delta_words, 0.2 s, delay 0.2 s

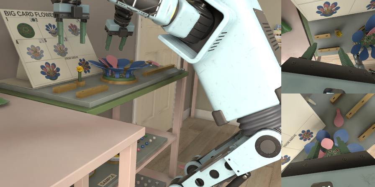R -107 137 1317, -24 89 39, 87 2 50, 53. L -232 94 1062, 1 100 0, 76 0 65, 71. Base. Camera 1085, 1 25 97, 100 -5 0

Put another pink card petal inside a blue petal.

R left 2 down 21 away 78 tipnear 2 cw 4 tipright 2 close 4 L away 1 tipaway 0 B500500500
